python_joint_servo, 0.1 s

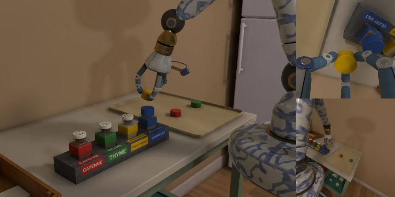R joints -1 13 22 117 -12 33 -56, 492 161 146, 30 10 -95, 4 99 12, 38, tips 0 -26 146, 23 14 146, -24 14 146. Torso joints 522. Base. Camera -204 930 444, 64 -71 -29, -74 -67 0
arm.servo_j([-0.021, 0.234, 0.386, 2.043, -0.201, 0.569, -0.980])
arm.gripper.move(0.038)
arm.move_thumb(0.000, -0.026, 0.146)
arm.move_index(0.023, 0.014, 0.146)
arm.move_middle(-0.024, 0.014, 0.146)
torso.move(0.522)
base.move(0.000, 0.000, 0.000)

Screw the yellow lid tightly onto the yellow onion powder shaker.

arm.servo_j([0.008, 0.234, 0.465, 2.026, -0.221, 0.596, -1.252])
arm.gripper.move(0.023)
arm.move_thumb(0.000, -0.018, 0.143)
arm.move_index(0.013, 0.008, 0.142)
arm.move_middle(-0.013, 0.008, 0.142)
